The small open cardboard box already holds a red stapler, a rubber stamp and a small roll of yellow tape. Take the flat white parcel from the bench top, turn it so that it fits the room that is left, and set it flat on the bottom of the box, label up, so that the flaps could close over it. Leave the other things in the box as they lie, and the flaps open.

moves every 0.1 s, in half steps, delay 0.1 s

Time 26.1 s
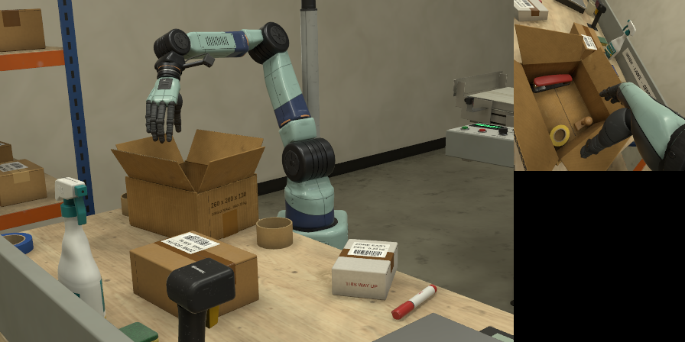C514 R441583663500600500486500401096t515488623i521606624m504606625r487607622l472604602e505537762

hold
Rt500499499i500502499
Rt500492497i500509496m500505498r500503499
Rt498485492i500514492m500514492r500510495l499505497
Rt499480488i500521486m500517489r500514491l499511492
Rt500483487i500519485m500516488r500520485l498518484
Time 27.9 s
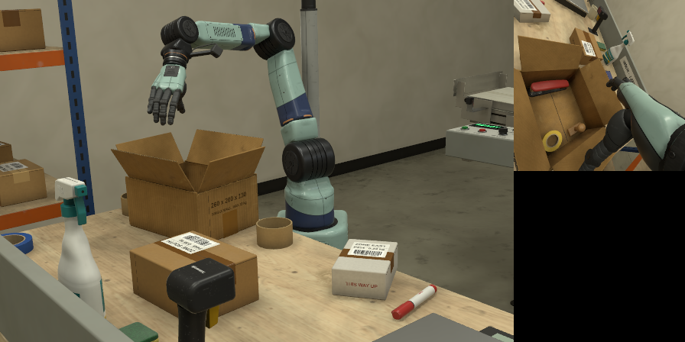C514 R445573657490600500491499400096t515464606i521630607m504630608r487631604l470623585e509534759

R562422424504480526500e551470440
R575424411506478529500e555470430
R590432397508474529500e556472420
R601444383510470529500e557474410
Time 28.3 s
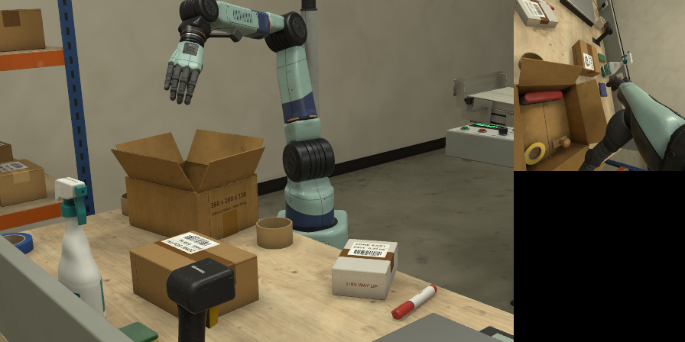C514 R455559644473596501504502400096t515464606i521630607m504631608r487631604l470623585e518528748

R614460370512466527500e554478400
R623478361514462525500e550484391
R631500356514460521500
R634524350517458515500e539498377
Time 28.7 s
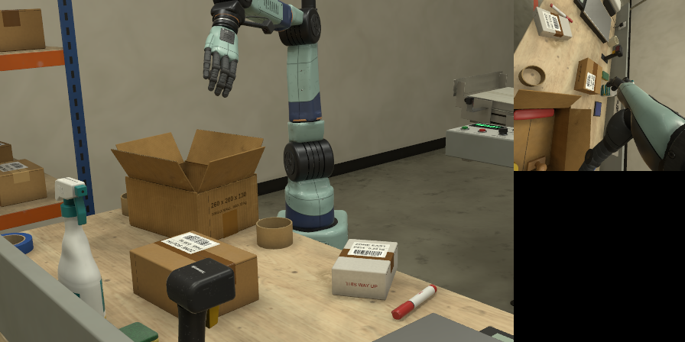C514 R475552620458591501524512404096t515464606i521630607m504631608r487631604l470623585e527524731

R636546350517456511500e532506372
R634570352520456506500e520514367
R633588360520454500500e512524369
R628602369520454496500e502532370
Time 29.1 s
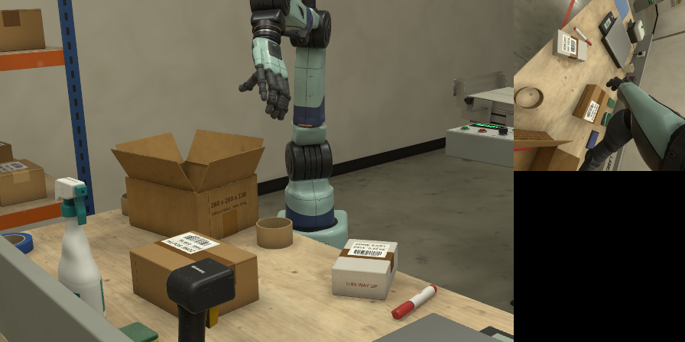C514 R499560593452588499547525415096t515464606i521630607m504631608r487631604l470623585e533525708

R619610383519456489500e493538375
R612616394517458483500e485544381
R601616405516462479500e477550386
R592612419514464475500e470554393
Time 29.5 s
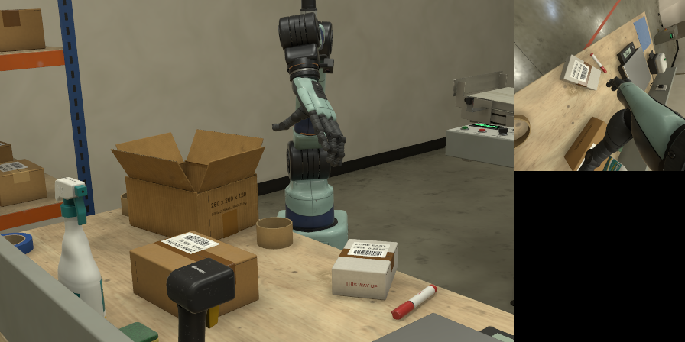C514 R520580572458591498569530435096t515464606i521630607m504631608r487631604l470623585e532531685

R580602430512468473500e465558403
R571594441510472471500e462558415
R560582450508476471500e460558425
R549572460506478470500e461556435
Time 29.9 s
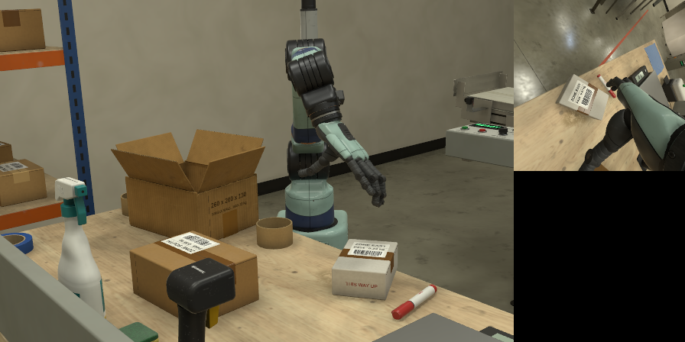C514 R535599559474597498585522452096t515464606i521630607m504631608r487631604l470623585e527542667

R539560467506482470500e462552445
R530548472504486472500e465548453
R524538476502490476500e469542462
R517530481501492482500e474534472
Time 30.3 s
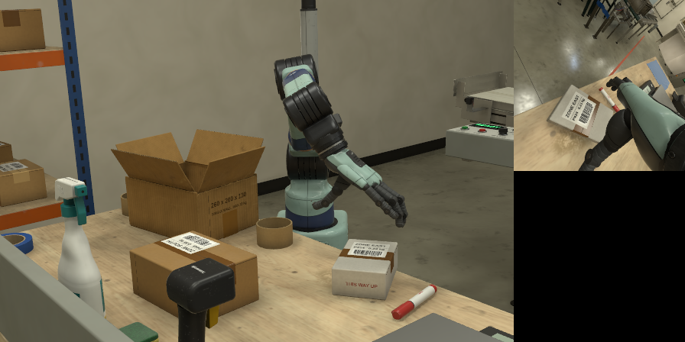C514 R542609553491600500592508462096t515464606i521630607m504631608r487631604l470623585e520551656

R511522487501494486500
R507512490501496490500
hold
R502502498
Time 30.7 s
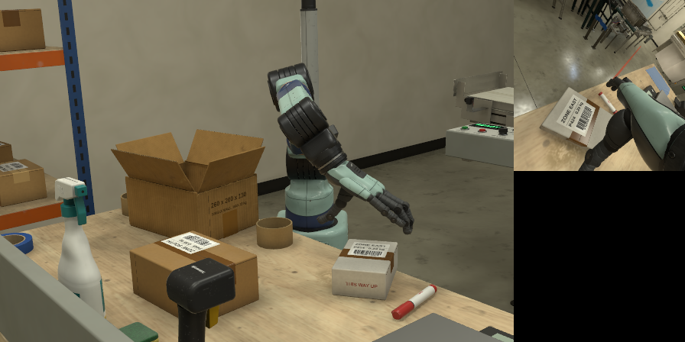C514 R544613551499600500594500465096t515464606i521630607m504631608r487631604l470623585e516556652

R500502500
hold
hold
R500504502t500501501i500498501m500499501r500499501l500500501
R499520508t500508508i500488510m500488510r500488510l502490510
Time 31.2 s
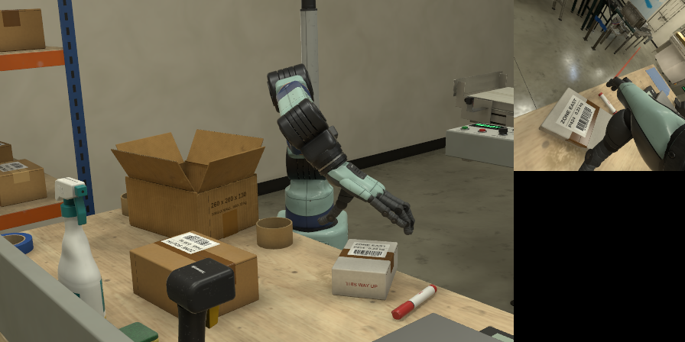C514 R545613551500600500594500466096t515464606i521630607m504631608r487631604l470623585e516557652

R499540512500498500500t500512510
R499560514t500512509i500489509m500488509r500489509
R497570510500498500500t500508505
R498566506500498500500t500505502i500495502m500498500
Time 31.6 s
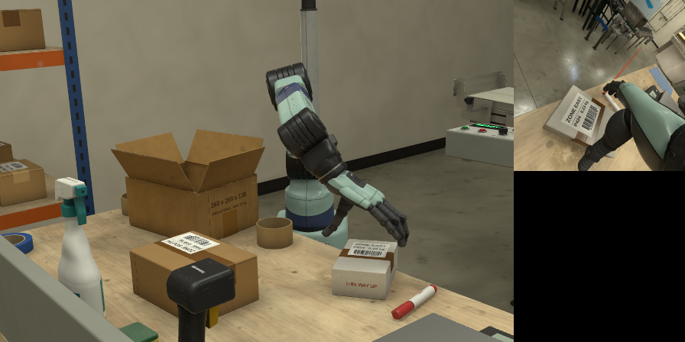C514 R545619552500600500594500466096t515474615i521618617m504619618r487619614l472614595e515556653

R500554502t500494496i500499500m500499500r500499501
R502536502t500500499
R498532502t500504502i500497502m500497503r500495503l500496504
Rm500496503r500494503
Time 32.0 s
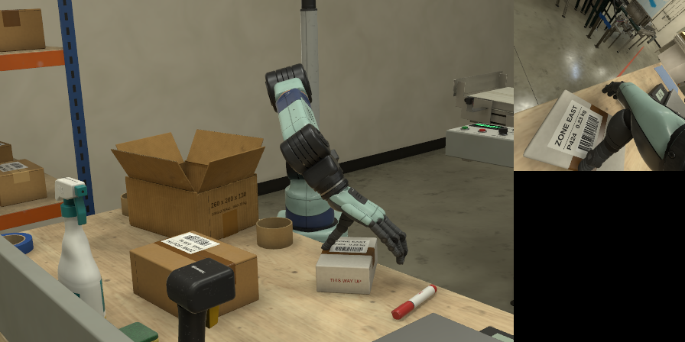C514 R545626553498600500594502467096t515470612i521615618m504617619r487617616l472614595e515557652

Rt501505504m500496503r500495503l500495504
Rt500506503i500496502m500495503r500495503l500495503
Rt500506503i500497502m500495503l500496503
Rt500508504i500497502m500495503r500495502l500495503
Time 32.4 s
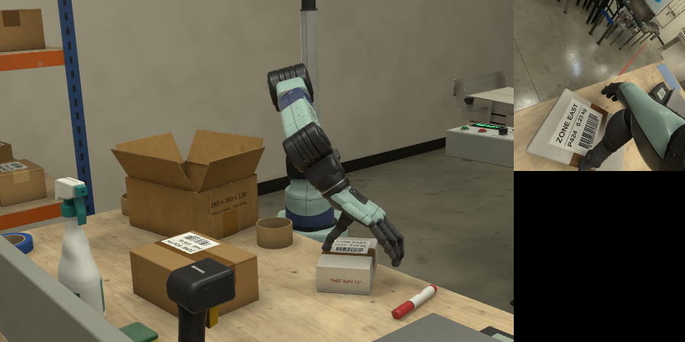C514 R544626553495600501594505467096t515474616i521611621m504612622r488611619l472608600e516557652

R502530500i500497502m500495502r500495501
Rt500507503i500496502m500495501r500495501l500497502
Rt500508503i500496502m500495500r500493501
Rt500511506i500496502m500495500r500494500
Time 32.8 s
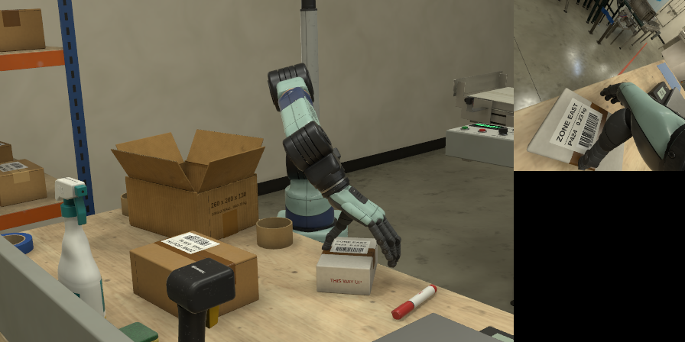C514 R544626553494600501594506467096t515475617i521607623m504606625r488605621l472603603e516556652

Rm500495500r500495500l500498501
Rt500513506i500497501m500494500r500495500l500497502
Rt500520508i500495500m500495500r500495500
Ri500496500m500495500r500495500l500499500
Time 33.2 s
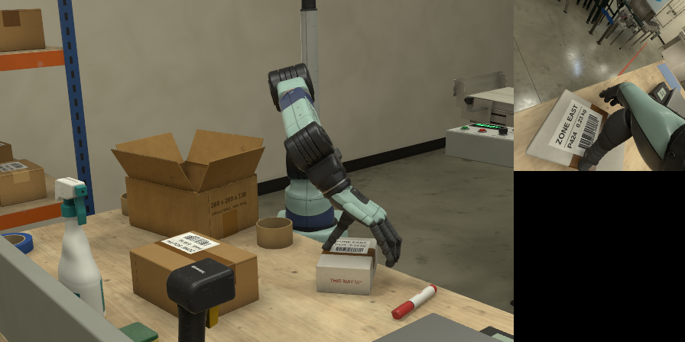C514 R544626553494600501594506467096t515472616i521603625m504599625r488598621l472601604e516556652

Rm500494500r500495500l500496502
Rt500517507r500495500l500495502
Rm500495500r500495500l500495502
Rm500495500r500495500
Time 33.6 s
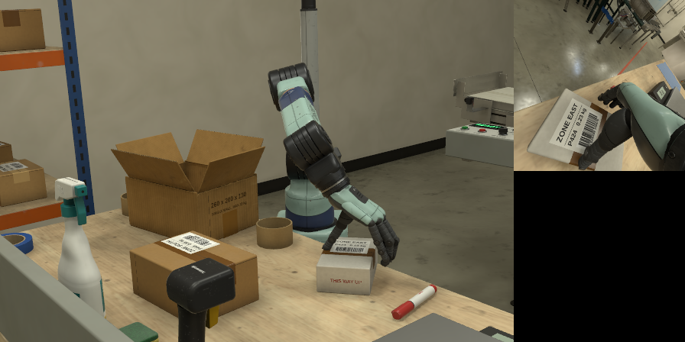C514 R544625553494600501594506466096t515475618i520595627m504592625r488592621l472596607e516556652

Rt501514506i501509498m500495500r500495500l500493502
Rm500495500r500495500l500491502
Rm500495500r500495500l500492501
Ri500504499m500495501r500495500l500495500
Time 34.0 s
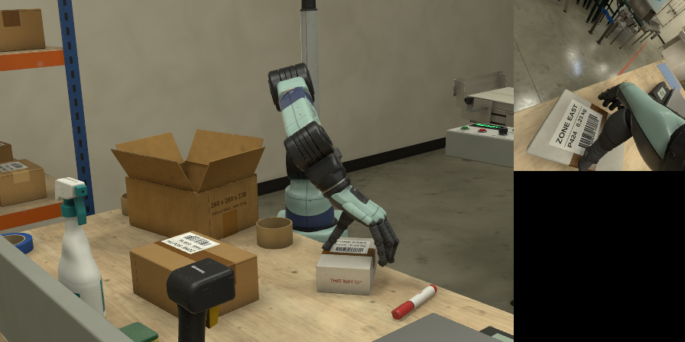C514 R544626553494600501594506466096t514473617i521600626m504587625r488586621l472588609e516556652

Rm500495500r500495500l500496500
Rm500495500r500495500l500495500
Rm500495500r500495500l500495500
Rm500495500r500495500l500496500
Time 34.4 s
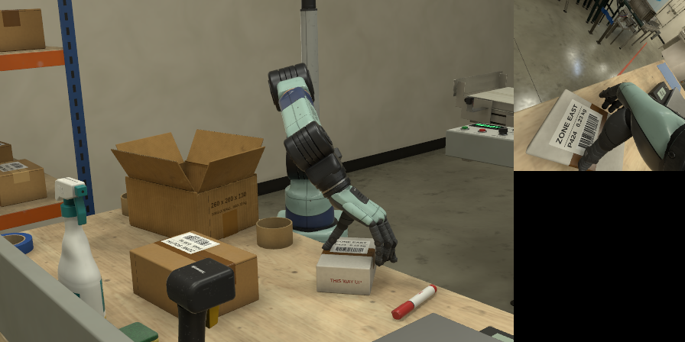C514 R544626553494600501594506467096t515473616i521603625m504581625r488580621l473581609e516556652

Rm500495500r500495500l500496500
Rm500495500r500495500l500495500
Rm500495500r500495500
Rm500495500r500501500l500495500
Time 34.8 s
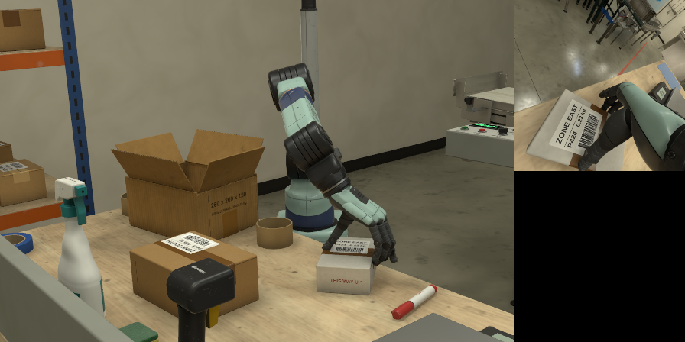C514 R544626553494600501594506467096t515473616i521604625m504575625r488574622l473575609e516556652

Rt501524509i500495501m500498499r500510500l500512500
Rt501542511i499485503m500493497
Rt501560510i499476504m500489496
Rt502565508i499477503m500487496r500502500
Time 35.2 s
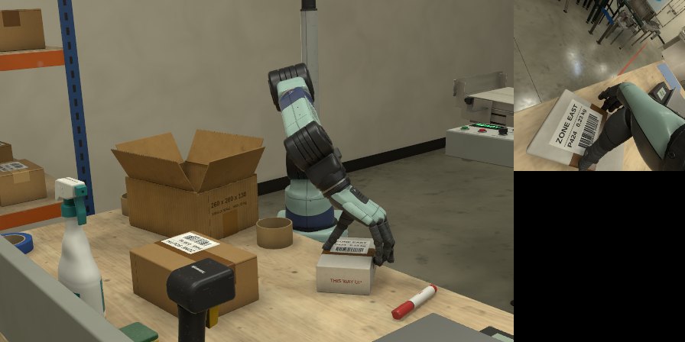C514 R544626553494600501594506467095t514474617i521594627m504574625r488583622l472584610e516556652

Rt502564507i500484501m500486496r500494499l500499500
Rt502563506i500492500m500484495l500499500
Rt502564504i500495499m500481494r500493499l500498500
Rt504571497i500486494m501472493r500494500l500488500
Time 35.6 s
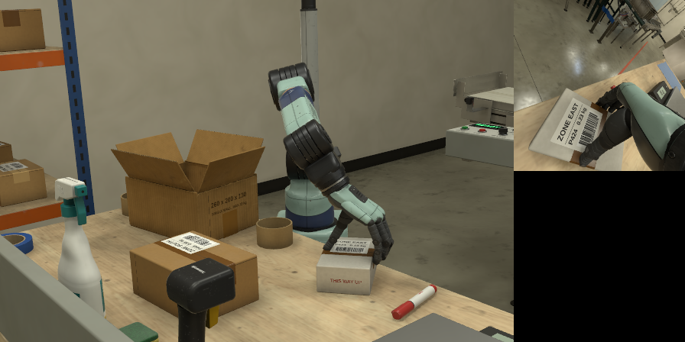C514 R543625553493600501594507466083t514479619i520576629m504576626r488579621l473584609e516556652

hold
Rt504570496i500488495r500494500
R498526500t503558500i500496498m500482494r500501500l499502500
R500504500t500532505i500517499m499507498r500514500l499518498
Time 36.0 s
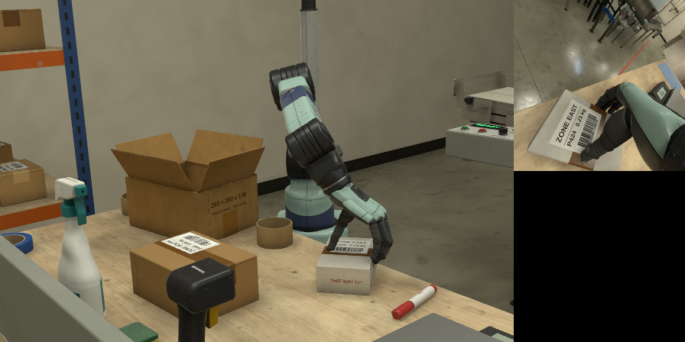C514 R544625553492600501594508467074t513484621i520573626m504573628r488575622l473573609e517556652

R492484503497496482500t504501499i500534495m499532494r500531497l498535490
R481466511497492482500t505485493i500540493m500543489r500538492l500533488
R469462518497488486500t501477489i501533490m501539489r500529492l501521489
R456470525499488492500t497482491m501521492r500517494l502511492
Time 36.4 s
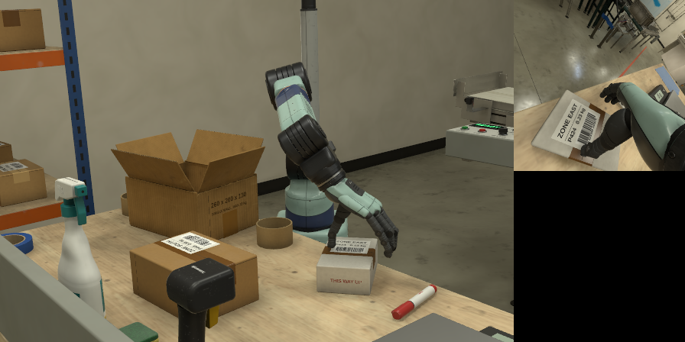C514 R542621555497600501595503470096t517484620i520608621m503608622r488609617l471608600e515556653

R462486523498490496500t499494496m500507497r500508497l501506495
Ri500502499l500504496
Rt501502501l499504497
hold
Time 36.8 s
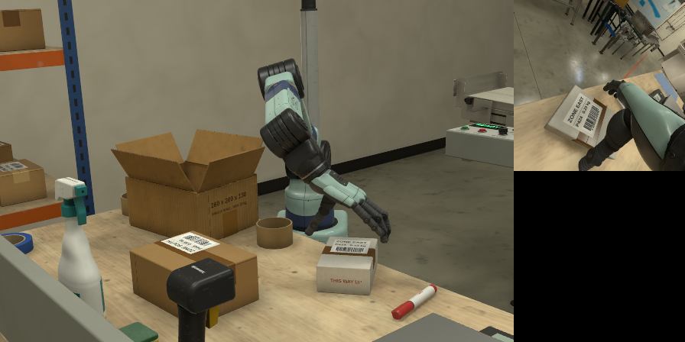C514 R537618558500600500597500475096t515473614i521620615m504621616r487620613l473615594e510554656

hold
hold
R498524502t500503503i500496503m500496503r500496503l500497503
R498548502t501509504i500494503m500497501
R498564502t500501501i500496502m500496502
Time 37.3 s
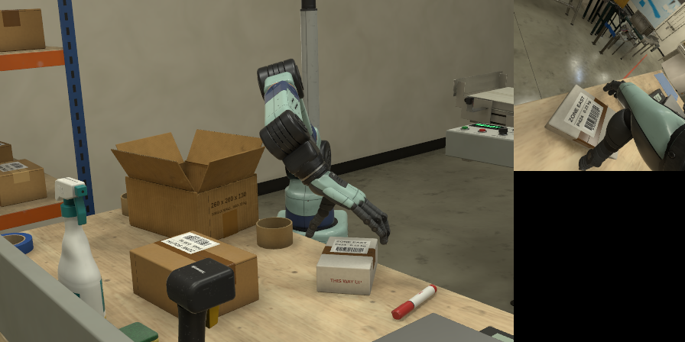C514 R536620558500600500597500475096t515475616i521618617m504619618r488619614l472616593e510554656

R500558500t500506503i500496502
R500540500t500517505i500490504m500495502
Rt500499500i500501500m500500501
Rt501506501i500497501m500497501r500498502l500496503
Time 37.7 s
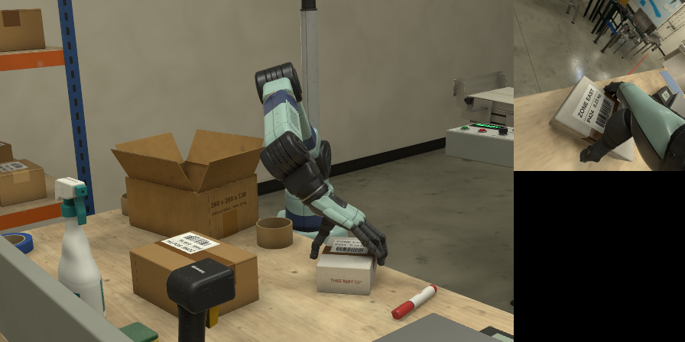C514 R536629558500600500597500475096t515488621i521611620m504614619r488617616l472614595e509556654

Rt500493498i500505498m500498503r500495503l500495504
Rt500499500m500496503r500495503
Rm500497503r500494503l500496503
Rt500502502m500495503r500495503l500492505
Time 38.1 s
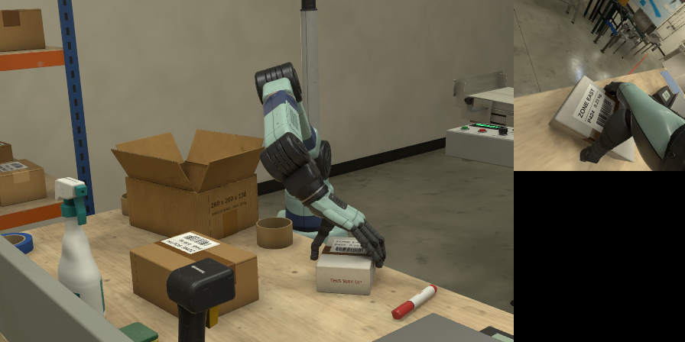C514 R536630558500600500597500475096t515483620i521615619m504612622r488612619l472609599e509556654

Rm500495503r500495503
Rt500503502m500494502r500495502l500498501
Rt500504502m500494501r500495501l500501499
Rt500501500m500495500r500495500l500502499
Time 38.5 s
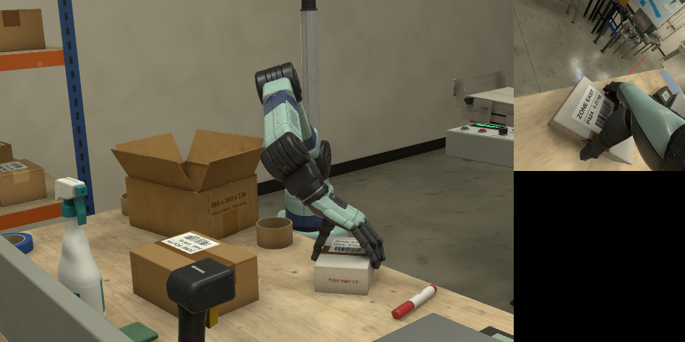C514 R536629558500600500597500475096t515485622i521615618m504606625r488606622l472605602e509556654

Rt500503501m500499500r500501500l500502499
Rt501521505i500492503m500495501r500499500
Rt501540504i499483505m500490501l500497502
Rt502552500i499476506m500484501r500493502
Rt501547499m501480501r500490502l500496502
Rt499543499m501479501r501489503
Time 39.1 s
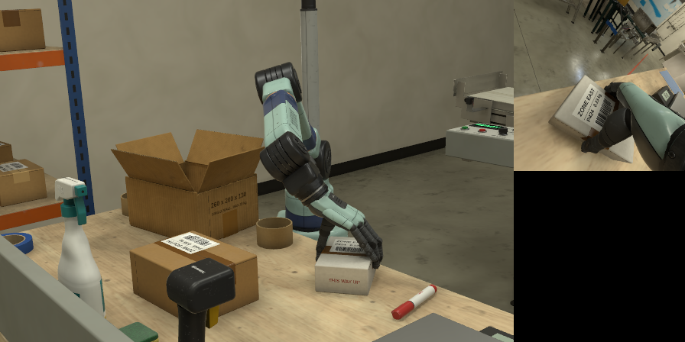C514 R536629558500600500597500475096t516496625i520609620m503607625r487607621l471606601e509556654

Rr501488502
Rt497543499l501499500
hold
Rt497544499i501481505r501490502
R500498500
R500480500t496544499
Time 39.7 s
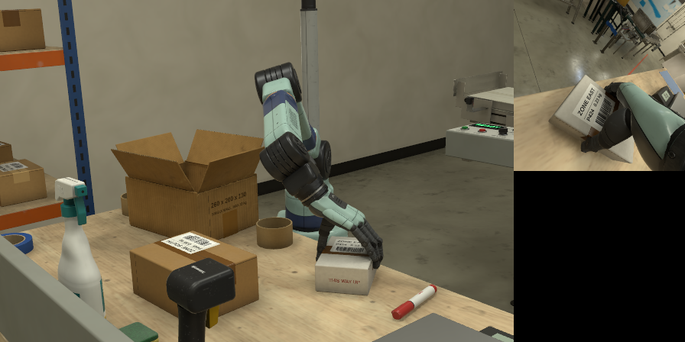C514 R536629558500600500597500475096t517495625i520609620m503607625r487606621l472606601e509556654

R500456502
R496418506
R487390513
R476370522500504500500
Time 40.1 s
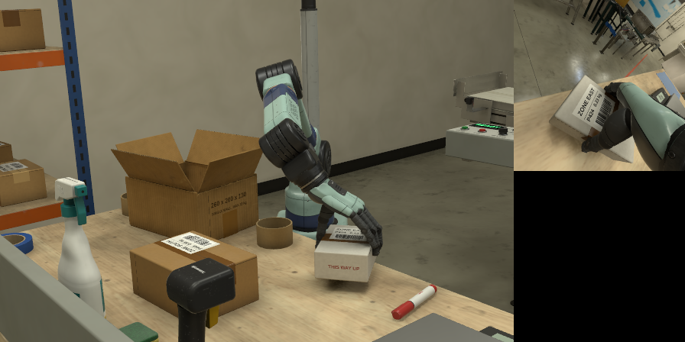C514 R536621559500600500597500475096t516495625i521609620m503607625r487607621l472606601e509554656

R468362532500506500500t496543499l500498501
R457364543502510500500
R448372554502512500500
R435384567500516500500
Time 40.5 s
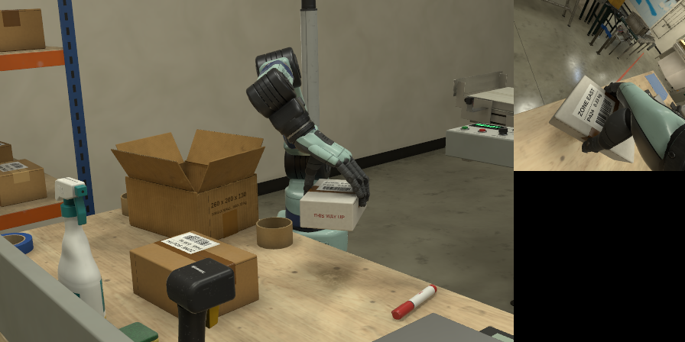C514 R530597565500600500596500471096t515495624i521609620m503607625r487607621l472606600e509548663

R424398578500518500500
R413416588500518500500t496542499m502479501r502489503l499498502
R407432593502518500500
R402446599500518500500i500482504r502488503
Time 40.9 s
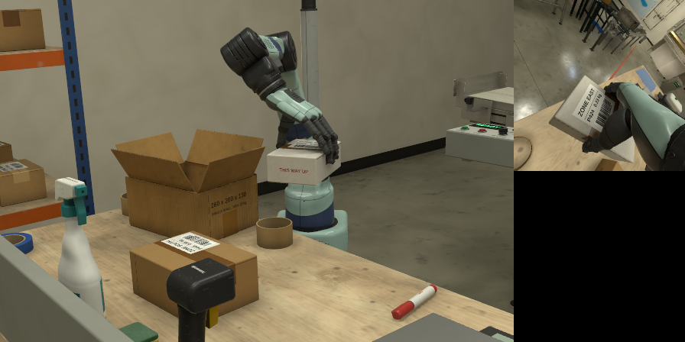C514 R516579579500600500592500461096t514495624i521609620m504607625r488607621l472607601e508538678

R398458603500518500500
R396472606500518500500t498542499r501487503l500496502
R396482606502518500500
R396490608502518500500
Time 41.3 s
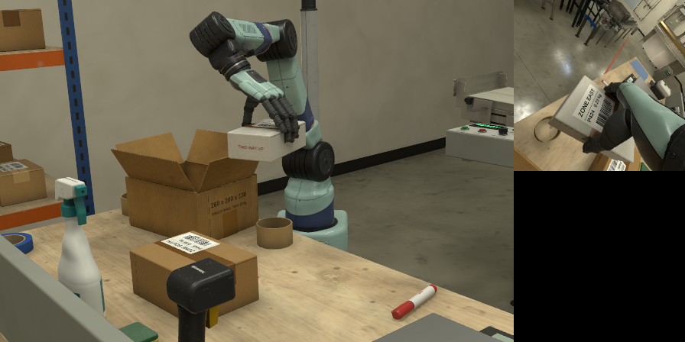C514 R498572598500600499587500451096t514495624i521608621m504606625r488606622l472606601e509531694

R394494606502518500500m501479501l499498501
R394498606502518500500
R394498606500518500500
R396498608500518500500t499542500
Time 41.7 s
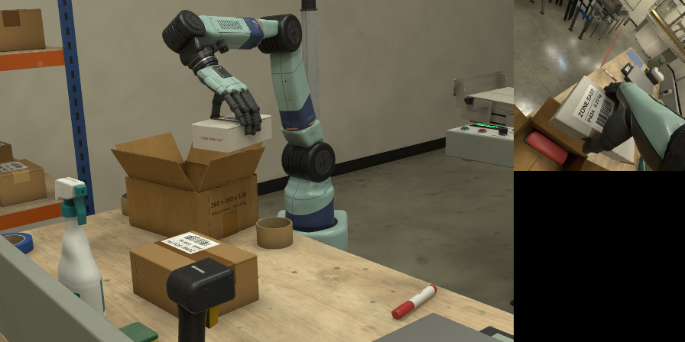C514 R480572617500600500581500441096t514495624i521608621m504606625r488606622l471606601e511527705

R396498606500516500500
R402500599502512500500
R411500590
R428498571502504500500
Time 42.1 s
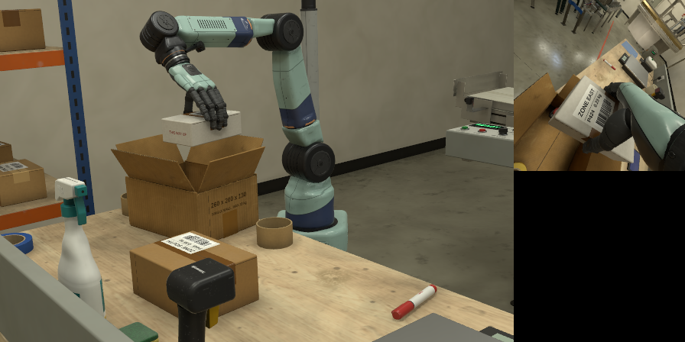C514 R462572636500600499575499434096t514494624i521608621m504606625r488606622l471606601e512526711

R446498554
R470500532
R487500515
hold
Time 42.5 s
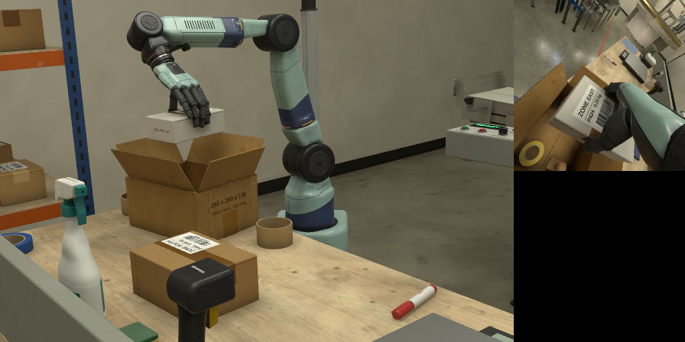C514 R453572645501600500574500433096t514494624i521608621m504606625r488606622l471606601e510527712

hold
Rt499541500r500487503l500498501
R500502500
R504522504
R505548510
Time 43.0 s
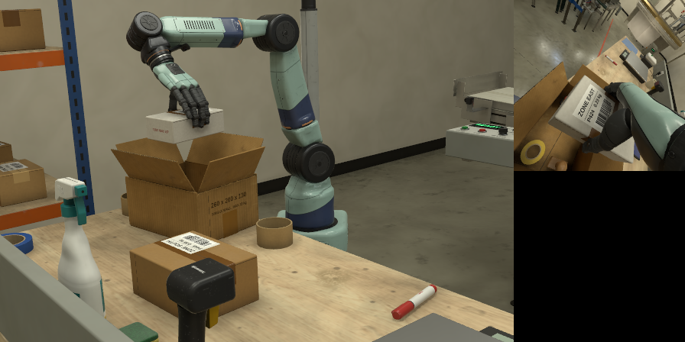C514 R453572645500600500574500433096t515494624i521608621m504606626r487606622l471605601e510527712

R507582513500498500500
R505608510500496500500
R504626506
R502632504
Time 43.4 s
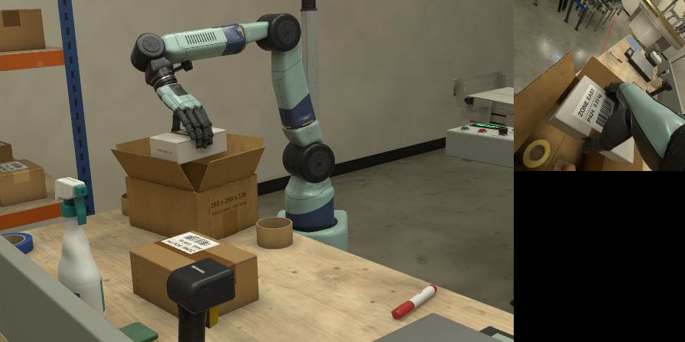C514 R454587647500600500575500434096t515494624i521608621m504606626r487606622l471605601e511526712

R500628502
R500620500
R500606500
R500592500
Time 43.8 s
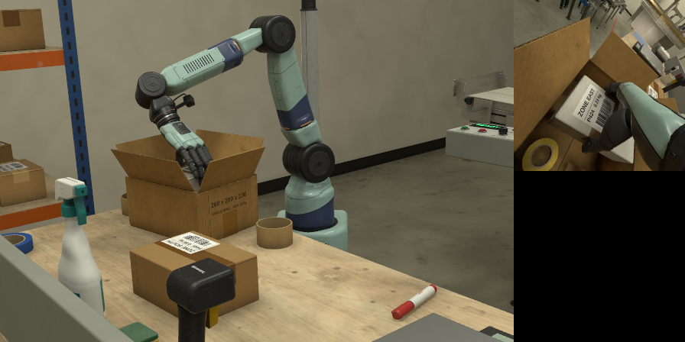C514 R454610647501600500575500434096t515494624i521608621m504606626r487606622l471605601e507528711

R502574500
R502562500
R502550500
R500538500
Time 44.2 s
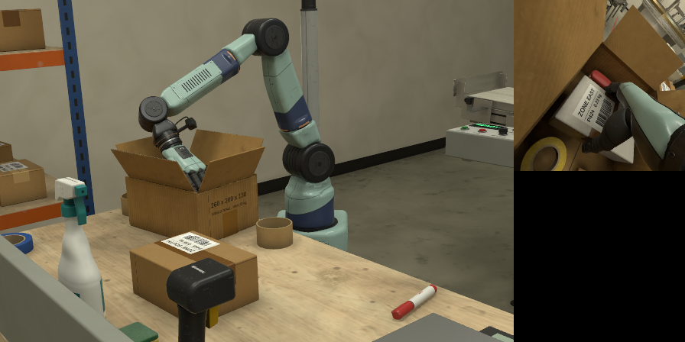C514 R454624647500600500575500434096t515494624i521608621m504606626r487606622l471605601e502529708

R500522500
hold
hold
Rt498540500i500484504m501478501r501487503l500497502
hold
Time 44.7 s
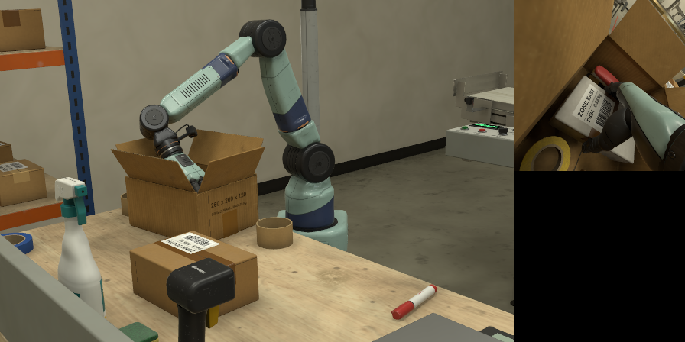C514 R454628647500600500576500434096t515494624i521608621m504606626r487606622l472605601e501530707

R500502500t498530502i500488503m500484501r501490502l500498501
Rt499510502i500496502m500495501r500497501l500499500
Rt500499500i500501499m500501499r500501500l500501499
Rt500498500i500503498m500504498r500504498l500504498
Rt500498500i500505497m500505497r500505497l500505497
Rt500490495i500512493m501507495r500506496l500506496
Rt500489494i500512493m501504497l500501499
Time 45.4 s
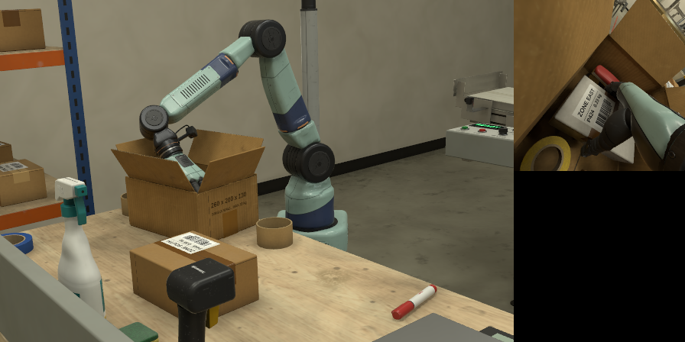C514 R454628647500600500575500434096t515489623i521611619m503609624r487609620l471609599e500530707

Ri500506497m500502499l500502499
R500498500t500498499i500498503m500500501r500501500l500499500
R500486500i500493506
R500470500i500491506l500500499
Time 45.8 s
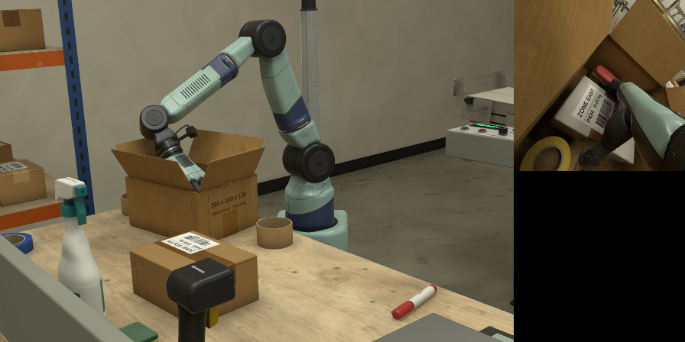C514 R454628647500600500575500434096t515479618i521621614m504613621r487614618l472611598e500530707

R500450500t500502501i500494504
R500434500t500498499i500504497m500507495r500507495l500507495
R500414500t500493496
R498400500
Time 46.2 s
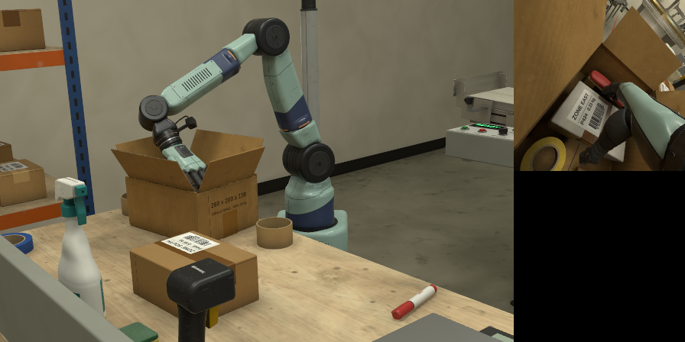C514 R454620647500600500575500434096t515481619i521614619m504614621r487615617l473609599e503529709

R500386500l499505496
R500382500500500500500l499504496
R500378500
R500380500
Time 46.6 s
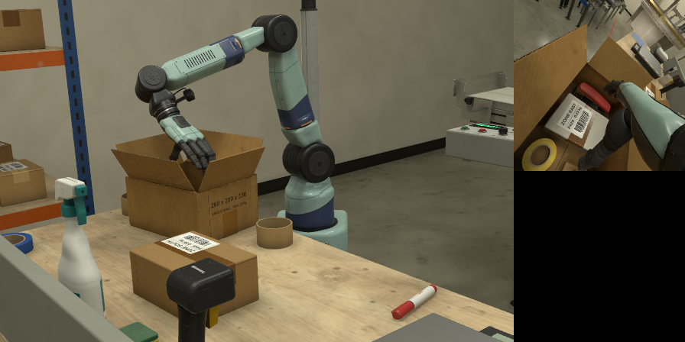C514 R454601647500600500576500434096t515474615i521619615m504620617r487621613l472615594e509527711

R500386500
R500398500
R500416500
R500436500
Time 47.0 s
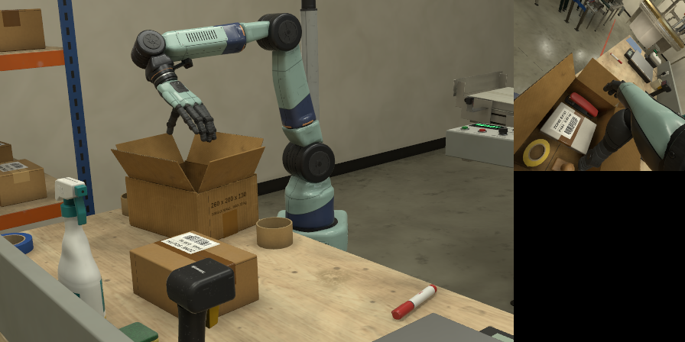C514 R454580647500600500575500434096t515474615i521619615m504620617r487621613l473615595e511526713

R500462500
hold
hold
hold
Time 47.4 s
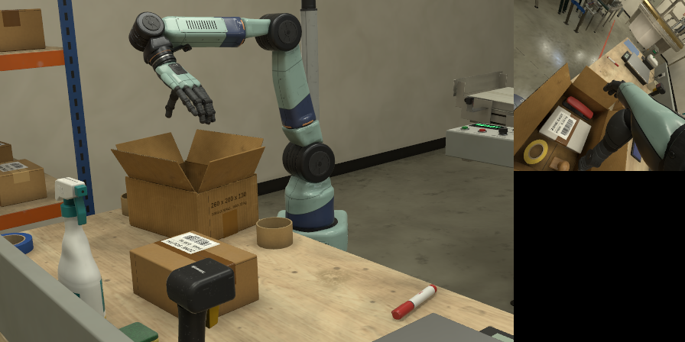C514 R454572647500600500575500434096t515474615i521619615m504620617r487621613l473614595e511526712

hold
hold
hold
hold
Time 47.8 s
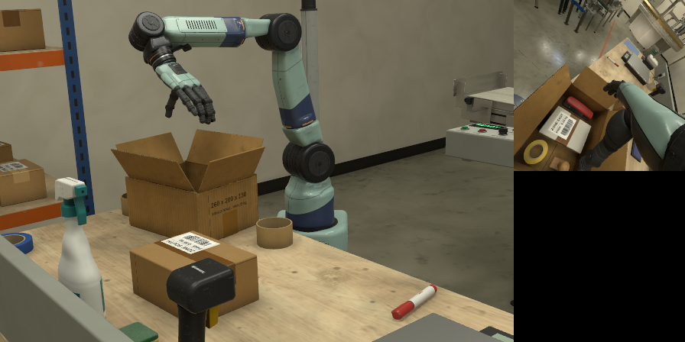C514 R454572647500600500576500434096t515474615i521619615m504620617r487621613l473614595e511526712

hold
hold
hold
hold
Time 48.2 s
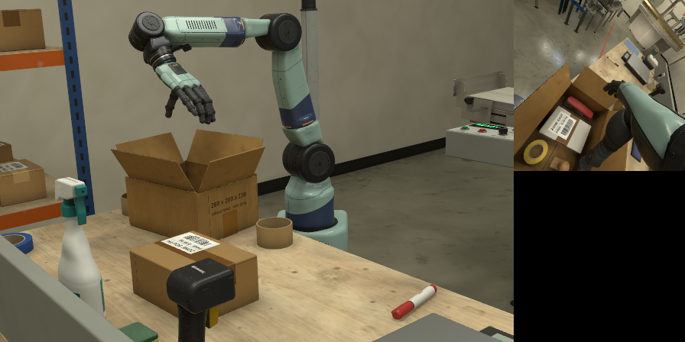C514 R454572647500600500576500434096t515474615i521619615m504620617r487621613l473614595e511526712

done
